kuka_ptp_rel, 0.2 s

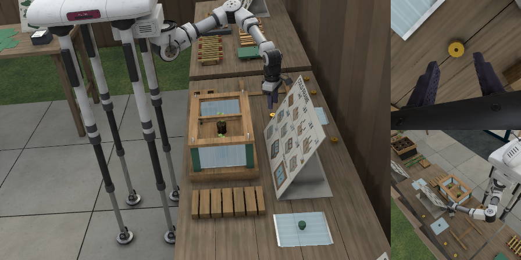R joints -31 105 104 106 79 72 -42, 702 -170 74, 1 -1 -100, -50 -87 1, 46. Torso joints 613. Base. Camera 519 -1766 1058, -9 82 -56, 99 3 -11

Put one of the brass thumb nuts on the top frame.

PTP_REL {A1 0.10, A2 -0.28, A3 0.35, A4 -0.02, A5 0.35, A6 -0.26, A7 -0.09}
